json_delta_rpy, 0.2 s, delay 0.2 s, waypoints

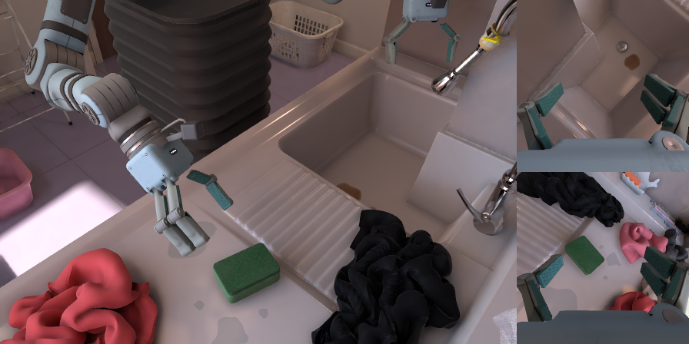R 544 -404 982, 76 10 -64, 43 -82 38, 120. L 540 223 992, 31 -28 -91, -73 -68 -3, 120. Camera 857 -641 1457, -50 53 -69, 73 69 0

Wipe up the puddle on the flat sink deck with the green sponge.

{"right": {"position": {"x": 6.2, "y": 22.3, "z": -34.0}, "rotation": {"roll": 18.4, "pitch": 5.9, "yaw": -13.7}}, "left": {"position": {"x": -0.1, "y": 0.2, "z": 0.2}}}
